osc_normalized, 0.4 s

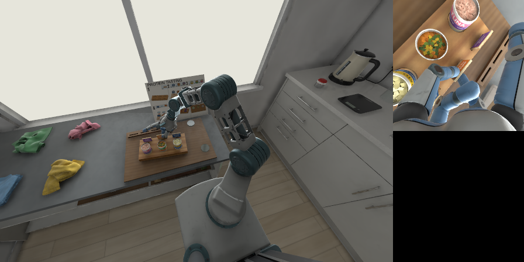R 553 182 87, 5 45 -89, 99 -13 0, 0, tips 0 -10 158, 116 0 144, 0 9 157, 23 0 99. Base. Camera 11 139 765, 58 -20 -79, -32 -95 0

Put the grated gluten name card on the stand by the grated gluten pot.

[0.003, -0.002, -0.063, 0.000, 0.000, 0.000, 1.00, 0.000, 0.000, 0.000, 0.000, 0.000, 0.000, 0.000, 0.000, 0.000, 0.000, 0.000, 0.000, 0.000, 0.000, 0.000]
